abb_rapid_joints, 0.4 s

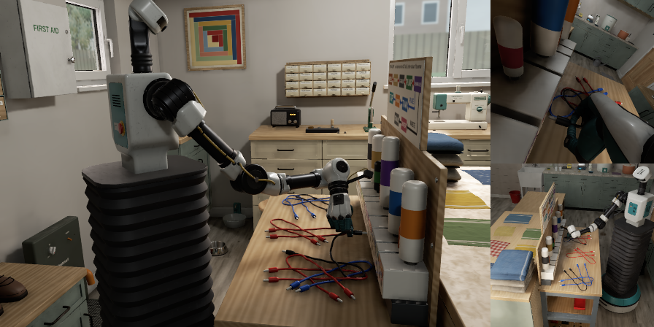R joints 34 11 54 -26 -106 137, 463 -450 70, 14 -19 -97, -80 -60 1, 0, tips 18 36 105, 19 52 108, 7 45 62, -10 43 56, -22 42 51. Torso joints 425. Base. Camera -472 -1286 593, 53 82 -22, 83 -55 -4
MoveAbsJ [33.7,11.2,53.6,-26.0,-106.1,136.9], vmax, fine, tool0;
g_MoveTo 0.0;
Set_thumb [18.0,36.1,105.3];
Set_index [19.1,51.9,108.5];
Set_middle [6.7,45.1,62.3];
Set_ring [-10.1,43.3,55.8];
Set_little [-21.8,41.6,50.7];
Set_torso [425.0];
Set_base [0.0,0.0,0.0];

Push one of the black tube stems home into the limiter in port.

MoveAbsJ [35.8,11.6,50.1,-25.9,-104.4,137.0], vmax, fine, tool0;
Set_thumb [19.1,48.2,99.3];
Set_index [22.1,37.9,98.4];
Set_ring [-10.3,43.6,55.6];
Set_little [-21.1,40.7,51.4];
